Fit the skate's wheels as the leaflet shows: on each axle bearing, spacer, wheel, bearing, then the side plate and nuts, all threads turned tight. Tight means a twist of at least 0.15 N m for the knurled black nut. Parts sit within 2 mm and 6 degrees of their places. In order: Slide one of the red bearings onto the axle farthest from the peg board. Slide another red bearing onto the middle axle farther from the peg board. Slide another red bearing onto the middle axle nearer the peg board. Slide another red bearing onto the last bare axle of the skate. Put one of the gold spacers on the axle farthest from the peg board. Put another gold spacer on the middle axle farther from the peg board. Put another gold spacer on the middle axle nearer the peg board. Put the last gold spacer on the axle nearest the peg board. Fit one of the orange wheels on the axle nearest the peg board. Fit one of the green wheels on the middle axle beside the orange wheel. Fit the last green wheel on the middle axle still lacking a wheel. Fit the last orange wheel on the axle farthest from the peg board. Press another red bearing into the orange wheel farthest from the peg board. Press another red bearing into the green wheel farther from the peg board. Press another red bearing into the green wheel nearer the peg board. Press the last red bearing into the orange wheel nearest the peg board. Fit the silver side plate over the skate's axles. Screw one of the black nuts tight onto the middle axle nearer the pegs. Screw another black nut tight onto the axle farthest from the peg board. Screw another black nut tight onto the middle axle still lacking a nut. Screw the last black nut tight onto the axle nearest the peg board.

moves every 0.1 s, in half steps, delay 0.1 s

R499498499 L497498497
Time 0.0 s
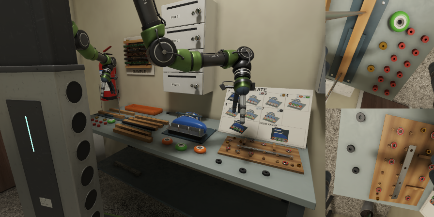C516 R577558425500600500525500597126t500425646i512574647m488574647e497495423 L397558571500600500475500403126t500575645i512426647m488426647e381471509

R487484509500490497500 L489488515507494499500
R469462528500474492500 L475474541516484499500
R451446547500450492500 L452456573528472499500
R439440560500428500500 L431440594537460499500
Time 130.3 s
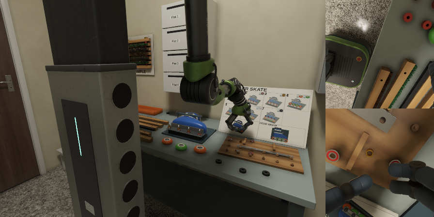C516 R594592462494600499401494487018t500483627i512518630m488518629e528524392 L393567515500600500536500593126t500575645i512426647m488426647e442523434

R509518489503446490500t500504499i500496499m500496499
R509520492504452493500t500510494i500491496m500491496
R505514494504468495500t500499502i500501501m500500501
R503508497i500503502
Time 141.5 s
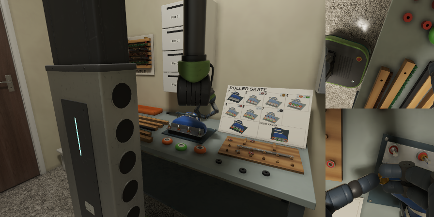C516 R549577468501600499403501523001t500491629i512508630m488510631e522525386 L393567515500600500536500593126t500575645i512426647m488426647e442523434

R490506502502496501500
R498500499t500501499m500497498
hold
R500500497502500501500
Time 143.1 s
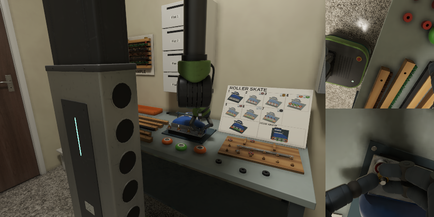C516 R547594468499600507402498519001t500491629i512508631m488510631e522525383 L393567516500600500536500593126t500575645i512426647m488426647e442523434

R500518497
hold
hold
hold
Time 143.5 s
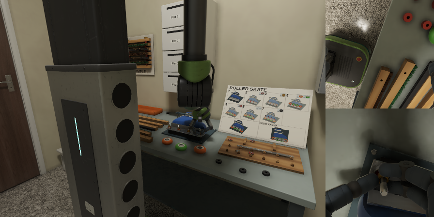C516 R547597468499600507402498519001t500491628i512508631m488510631e522525383 L393567515500600500536500593126t500575645i512426647m488426647e442523434

Rt500501500i500500499m500498499
Rm500499500
Rt500499500i500501500m500501500
Rt500498500i500502501m500502500
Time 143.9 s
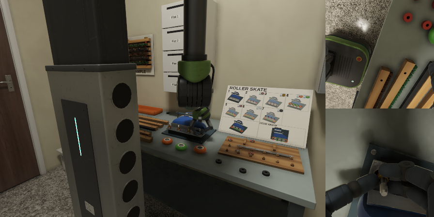C516 R547597468499600507402498519001t500490629i512508630m488510631e522525383 L393567515500600500536500593126t500575645i512426647m488426647e442523434

Rt500496500i500504501m500503500
Rt500495500i500505501m500504500
Rt500497500i500505500m500504500
Ri500504500
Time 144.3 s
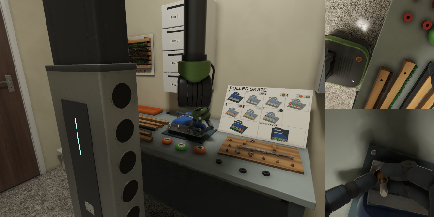C516 R547597468499600507402498519009t500486629i512511631m488514631e522525383 L393567515500600500536500593126t500575645i512426647m488426647e442523434

R500496500m500501500
R500470500t500499500i500502500
R503438500
R518400491500504500500t500499501
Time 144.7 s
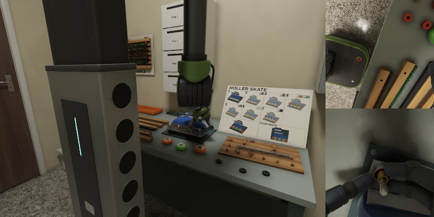C516 R547595468499600507402498519013t500485629i512514631m488515631e522525383 L393567516500600500536500593126t500575645i512426647m488426647e442523434

R538378480500510500500
R561382450500518500500
R576400417497526500500
R584426388496532502500
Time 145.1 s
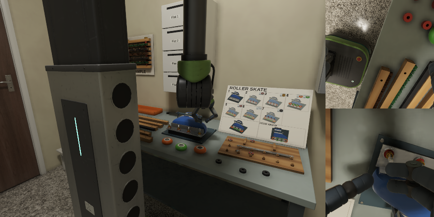C516 R552578466500600507403498524014t500484630i512515631m488515631e522525380 L393567516500600500536500593126t500575645i512426647m488426647e442523434

R587444372494536500500
R587460364496538499500
R583470358496538499500
R580478356496538499500
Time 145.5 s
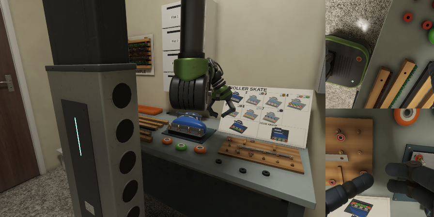C516 R567567446500600506409498542014t500484630i512515631m488515631e517524372 L393567515500600500536500593126t500575645i512426647m488426647e442523434

R577484353494538500500
R576490352494538500500
R576494349494538500500
R574500348494540500500
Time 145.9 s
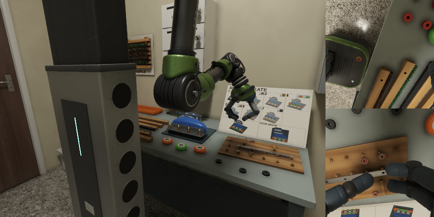C516 R580564422500600504421498561014t500484630i512515631m488515631e508522369 L393567515500600500536500593126t500575645i512426647m488426647e442523434

R570504347494540500500
R565510346494538500500
R561514347494534500500
R549520356496526499500
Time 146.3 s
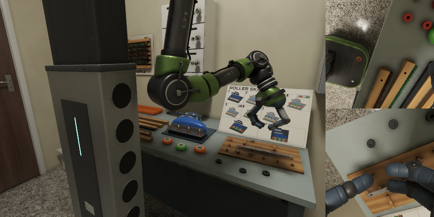C516 R592564396499600502437498577014t500484630i512515631m488515631e503522376 L393567515500600500536500593126t500575645i512426647m488426647e442523434

R535524372497518500500
R520520412
R509512452
hold
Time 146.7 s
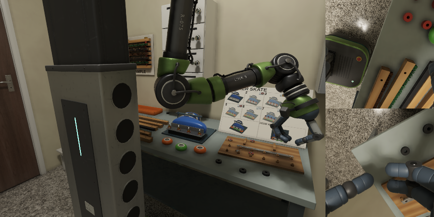C516 R599567374499600501447498585014t500484630i512515631m488515631e505523383 L394567515500600500536500593126t500575645i512426647m488426647e442523434

hold
hold
hold
hold
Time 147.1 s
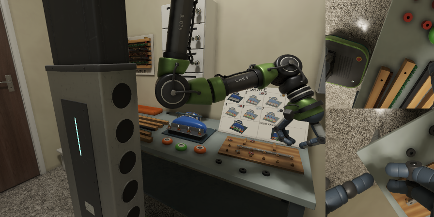C516 R599568373499600500447499585014t500484630i512515631m488515631e505523383 L393567515500600500536500593126t500575645i512426647m488426647e442523434

hold
R500502500
hold
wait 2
L530496515500508500500t500497500i500504500m500504500
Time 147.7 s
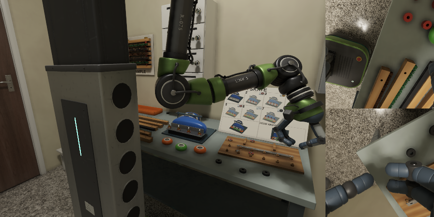C516 R600568373499600500447499585014t500484630i512515631m488515631e505523383 L393567515500600500536500593126t500575645i512426647m488426647e442523434

L563492530500520500500t500488500i500512500m500512500
L604490544500540500500t500488500i500512500m500512500
L625488548501558498500t500489500i500511500m500511500
L633488544503578500500t500489500i500511500m500511500
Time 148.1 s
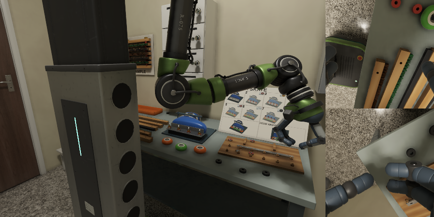C516 R600568373499600500447499585014t500484630i512515631m488515631e505523383 L405566520500600500549500587109t500564646i512438647m488438647e441523432

L631488535507592501500t500489500i500511500m500511500
L623490525512600502500t500489500i500511500m500511500
L615492516517602501500t500489500i500511500m500511500
L609492511524600502500t500489500i500510500m500510500
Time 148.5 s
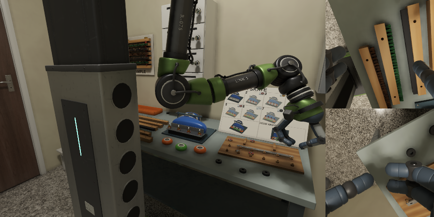C516 R600568373499600500447499585014t500484630i512515631m488515631e505523383 L427565526499600504586499551084t500552646i512450647m488450647e436524433

L607494504529598503500i500506500m500506500
L603494499536598504500t500499500i500502500m500502500
L602496495539596504500t500493499i500506499m500506499
L603498490540596505500t500480496i500516498m500516498
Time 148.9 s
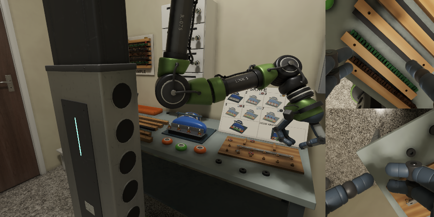C516 R600568373499600500447499585014t500484630i512515631m488515631e505523383 L447564528504597524599499488068t500543646i512458647m488458647e432524432

L603498487540594508500t500494500i500504500m500504500
L602500485539594510500t500505500i500497500m500497500
L602500482539594512500i500492501m500492501
L605500479538594514500
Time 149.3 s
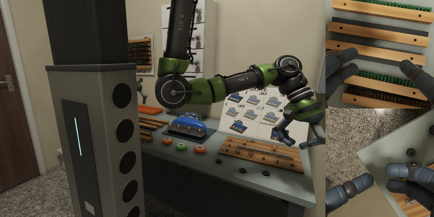C516 R600568373499600500447499585014t500484630i512515631m488515631e505523383 L465563526516590541578513439061t500539645i512461646m488461646e429523430

L606502474537594515500
L607502470534594518500
L606504464534594521500
L605504460535594524500
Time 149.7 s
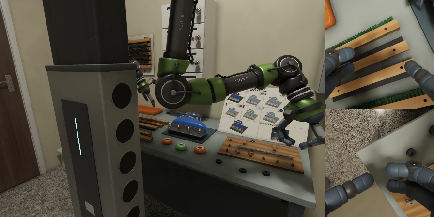C516 R600568373499600500447499585014t500484630i512515631m488515631e505523383 L481564522530584546539533414065t500542645i512459647m488459647e426523432

L604506457533594526500
L603506453532594527500
L602508450532594527500
L599510445535592527500
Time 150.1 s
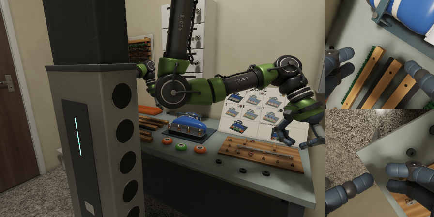C516 R600568373499600500447499585014t500484630i512515631m488515631e505523383 L500565515542580542483553417065t500542645i512459647m488459647e425524439

L596512440535592527500
L593512434538592527500
L588514430538592527500
L586516426538592527500
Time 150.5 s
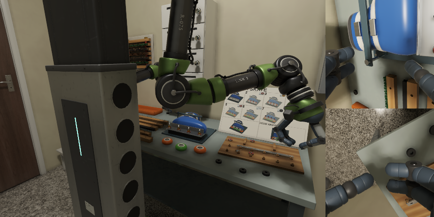C516 R600568373499600500447499585014t500484630i512515631m488515631e505523383 L516567505550580534436560452065t500542645i512459647m488459647e429525445

L582518422536592525500
L576520420536592525500
L570524415535592527500
L562526411535592530500
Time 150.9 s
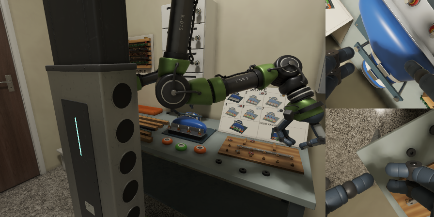C516 R600568373499600500447499585014t500484630i512515631m488515631e505523383 L532571489553582522415551514065t500542645i512459647m488459647e436525448

L556528409534592531500
L548530407528590535500
L540532403526590538500
L530536400519590542500
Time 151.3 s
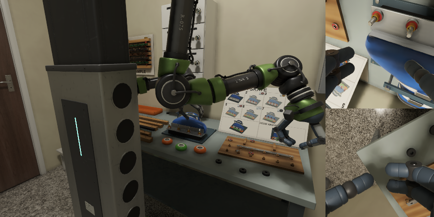C516 R600568373499600500447499585014t500484630i512515631m488515631e505523383 L541577473544589511429528565065t500542645i512459647m488459647e443524448

L523538396515588547500
L511544391506578558500
L504546388502566562500
L493548391500550555500
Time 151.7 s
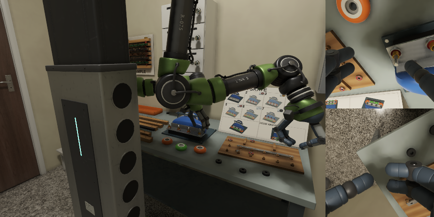C516 R600568373499600500447499585014t500484630i512515631m488515631e505523383 L544584455517598501462505593065t500542645i512459647m488459647e455522445

L485544403499536538500
L483530436499520520500
L487512468
L492502491
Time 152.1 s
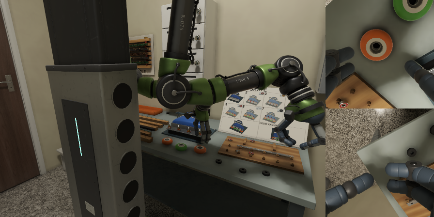C516 R600568372499600500447499585014t500484630i512515631m488515631e505523383 L541590442500600500478500597065t500542645i512459647m488459647e462520441

hold
hold
L500516500
L500534497
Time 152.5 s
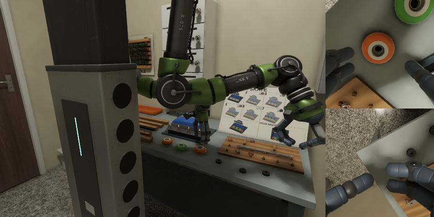C516 R600568373499600500447499585014t500484630i512515631m488515631e505523383 L541591442500600500478500597065t500542645i512459647m488459647e462520441

L500550497
L498552496
L497548497
L496538499
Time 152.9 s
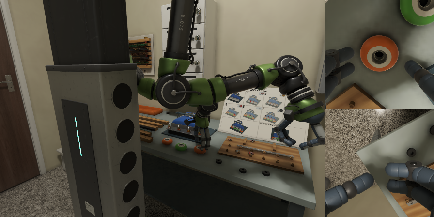C516 R600568373499600500447499585014t500484630i512515631m488515631e505523383 L541600441500600500477500597065t500542645i512459647m488459647e464519440

L497528500
L498520499
L500512500
L498506499500502500500
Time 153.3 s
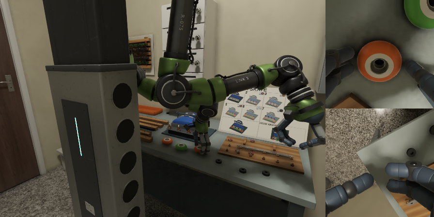C516 R600568373499600500447499585014t500484630i512515631m488515631e505523383 L541604441500600500477500597065t500542645i512459647m488459647e466518440

hold
hold
hold
L497498500t500495501i500505500m500505500
hold
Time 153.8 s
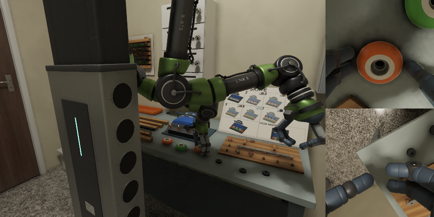C516 R600568373499600500447499585014t500484630i512515631m488515631e505523383 L541604441500600500478500598064t500541645i512460647m488460647e466518440

Lt500495500i500505500m500505500
Lt500495500i500505500m500505500
Lt500495500i500505500m500505500
Lt500499500i500505500m500501500
Lt500494499i500505499m500505499
Lt500481495i500514497m500514497
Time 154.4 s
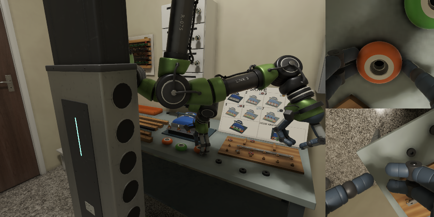C516 R600568373499600500447499585014t500484630i512515631m488515631e505523383 L541604441500600500478500598054t500536646i512466647m488465647e466518440

Lt500469490i500522494m500523494
Lt500467488i500525493m500526493
L497488500i500526493m500527493
L497472500
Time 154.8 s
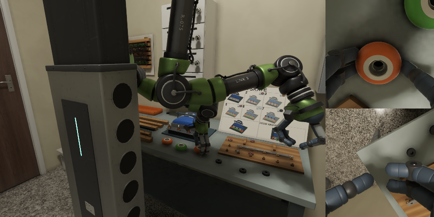C516 R600568373499600500447499585014t500484630i512515631m488515631e505523383 L541604441500600500478500598050t500533644i512466647m488465646e466518440

L499440504501498498500i500527492
L501406508501492498500
L508380528500486494500
L516374558499478489500
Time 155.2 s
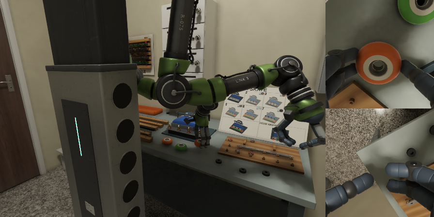C516 R600568373499600500447499585014t500484630i512515631m488515631e505523383 L542593442501600500476500597050t500533644i512466647m488465646e463519441

L528390594500472487500
L537420623501468490500
L540458629500472500500
L538490616499478510500
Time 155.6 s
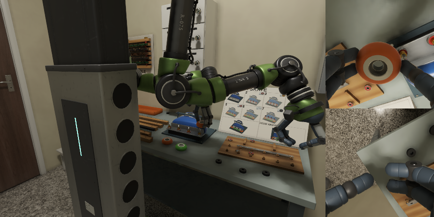C516 R600568373499600500447499585014t500484630i512515631m488515631e505523383 L548575461507600500459503591050t500533644i512466647m488465646e465519446

L527508583498486514500
L514510546
hold
hold
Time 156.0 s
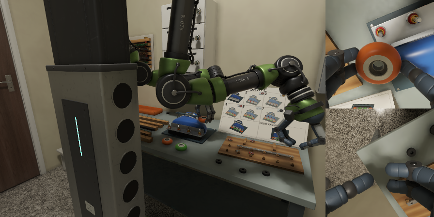C516 R600568373499600500447499585014t500484630i512515631m488515631e505523383 L552577472500600499453501588050t500533644i512466647m488465646e473515450

hold
hold
L488510492
L478520486
